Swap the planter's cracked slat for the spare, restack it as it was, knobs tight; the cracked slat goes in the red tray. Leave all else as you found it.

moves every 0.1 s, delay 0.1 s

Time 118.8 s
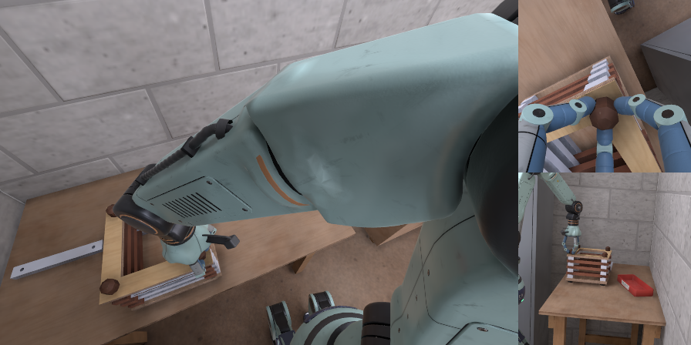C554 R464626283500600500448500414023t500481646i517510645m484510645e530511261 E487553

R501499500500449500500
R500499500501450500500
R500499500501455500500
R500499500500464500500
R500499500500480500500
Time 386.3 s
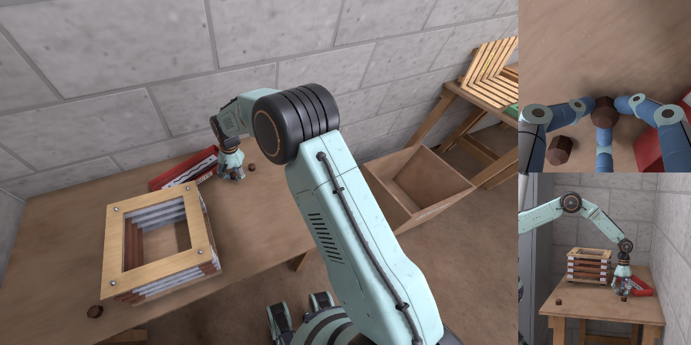C554 R473668371500600500428500569025t500480646i517510646m482510646e511553311 E487553

hold
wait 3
R500490500
R499479499500499500500
R497470495500490500500
R494466490500480499500
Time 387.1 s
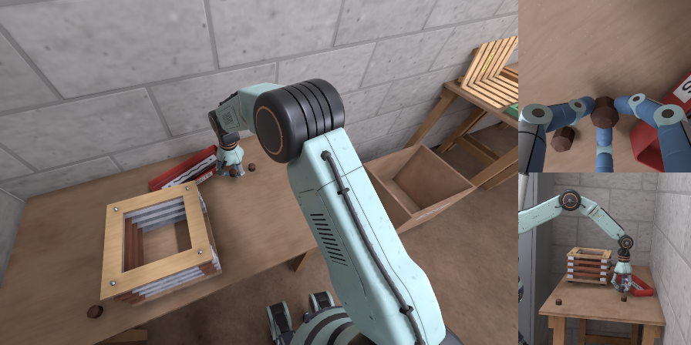C554 R473662370500600500426500568025t500480646i517510646m482510646e512551309 E487553

R491467486500471499500
R490472484500466500500
R489474483500464500500
R489475484500464499500
R489475483500464499500
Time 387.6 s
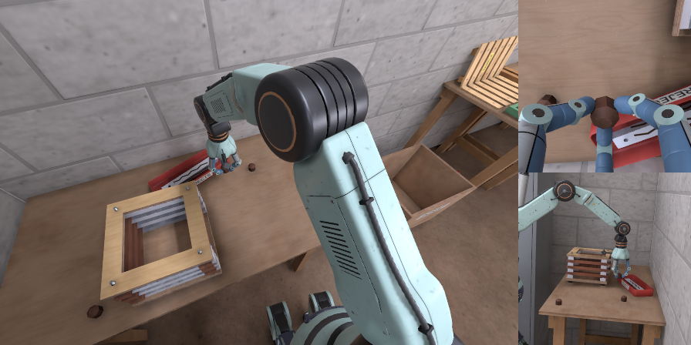C554 R468645362500600501401500516025t500480646i517510646m482510646e513540301 E487553

R489475483500463500500
R489475483499463500500
R489475483499463499500
R489475483500463499500
R489475483500463500500
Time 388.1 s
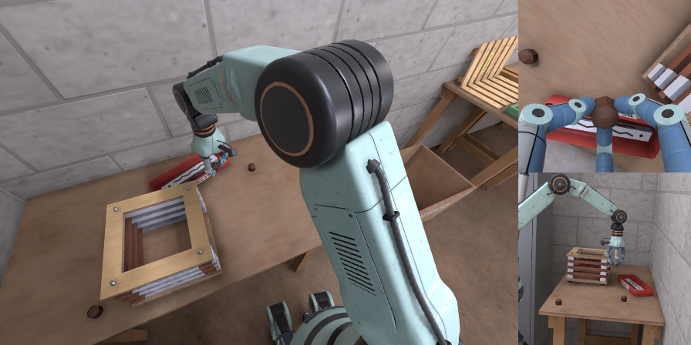C554 R462631353500600500415500448025t500480646i517510646m482510646e513533293 E487553

R489475483500464500500
R489476483500464500500
R489476482500463500500
R488478482500463500500
R487481481500463500500i488492494
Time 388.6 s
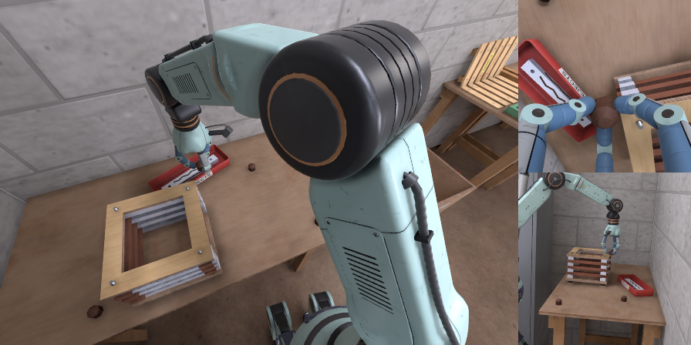C554 R456618344500600501468500405025t500480646i517510646m482510646e515527286 E487553

R487486479500464499500
R486493478500464499500
R486501478499464500500
R489509484499467500500
R493513490500470500500
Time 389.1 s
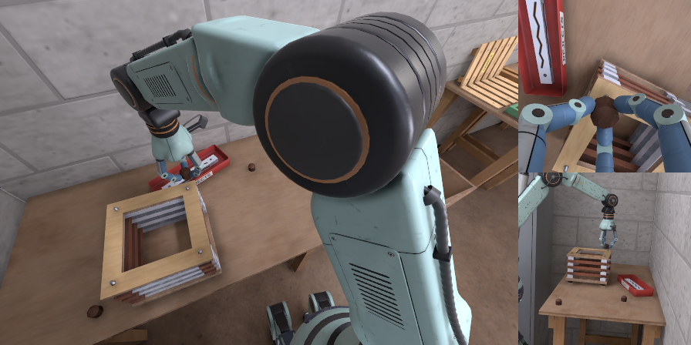C554 R448615332500600500541500409025t500480646i518510646m482510646e513524280 E487553

R496513495500478500500
R498510498500486500500
R499506500500492501500
R500503500500496501500
R501501500
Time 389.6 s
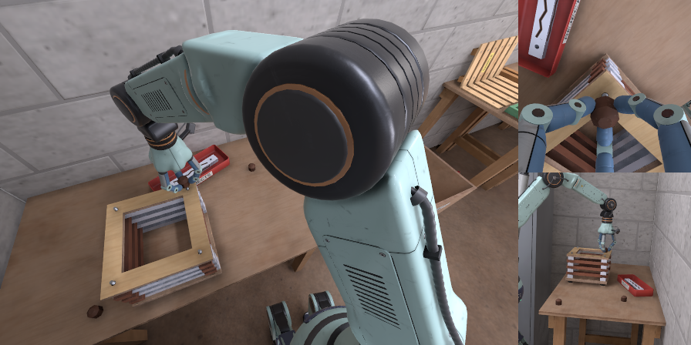C554 R447620330499600500563500422025t500480646i518510646m482510646e512525280 E487553

hold
hold
R500505501
R500510501500499499500
R500511501
R499509500500500500500
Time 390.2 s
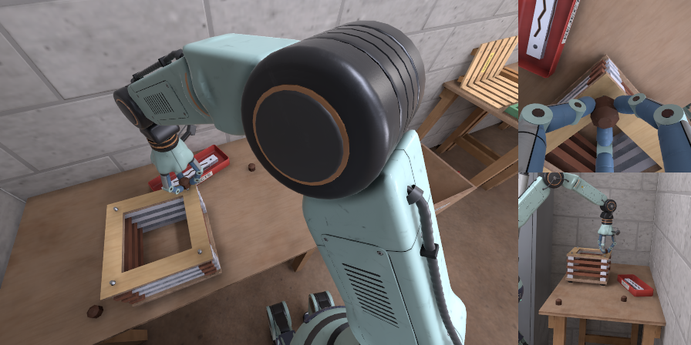C554 R447622330500600500563500423025t500480646i518510646m482510646e511525281 E487553

R500507500
R500506500500503500500
R500504500500515500500
R500502500500529500500
R500501500500541500500
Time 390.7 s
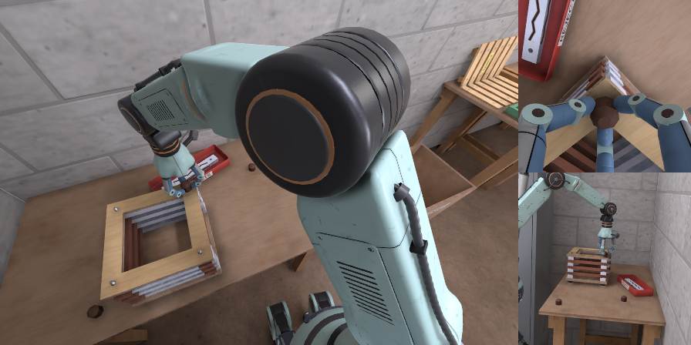C554 R447625330500600500556500417025t500480646i518509646m483510646e510527282 E487553

R500501500500549500500
R500501500500553500500
R500501500500554501500i488494495m511491495
R500501500500554501500
R500501500500553500500
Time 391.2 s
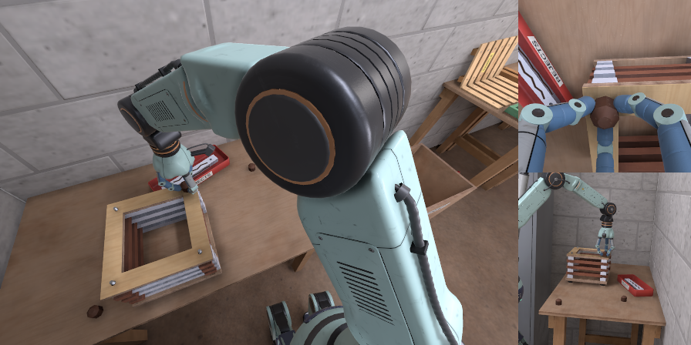C554 R447625330500600500469500405025t500480646i518509646m483511645e510526282 E487553

R500501500499554500500
R500501500499554500500
R500501500500554500500
R500501500500555500500
R500501500499554501500
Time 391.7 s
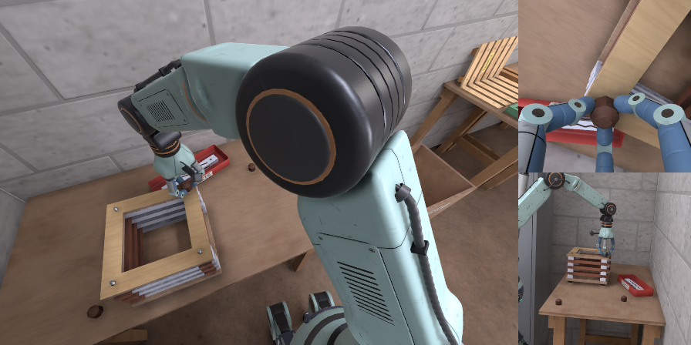C554 R447625330500600500403500475025t500480646i518509646m483510646e510526282 E487553

R500501500499554501500
R500501500500553500500
R500501500500553500500
R500501500499554500500
R500501500499553500500
